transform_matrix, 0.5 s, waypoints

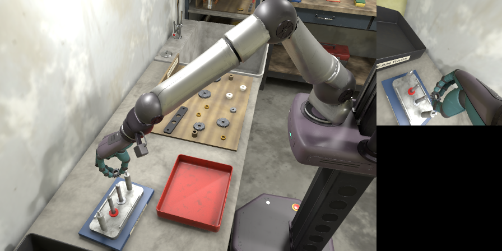R 653 333 1032, 1 0 -100, 95 32 1, 17, tips 15 30 124, 24 62 126, 6 61 125, -10 42 56, -22 41 51. Base. Camera 357 810 1697, 13 -72 -68, -98 -20 1
matrix: -0.321 0.947 0.007 0.653 0.947 0.321 -0.002 0.333 -0.004 0.006 -1.000 1.032; gripper: 0.017; thumb: 0.015 0.030 0.124; index: 0.024 0.062 0.126; middle: 0.006 0.061 0.125; ring: -0.010 0.042 0.056; little: -0.022 0.041 0.051
base: 0.000 0.000 0.000

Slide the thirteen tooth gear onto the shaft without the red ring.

matrix: -0.319 0.948 0.008 0.651 0.948 0.319 0.002 0.344 0.000 0.008 -1.000 1.010; gripper: 0.002; thumb: 0.016 0.045 0.120; index: 0.022 0.052 0.122; middle: 0.006 0.055 0.123; ring: -0.011 0.042 0.056; little: -0.021 0.041 0.052
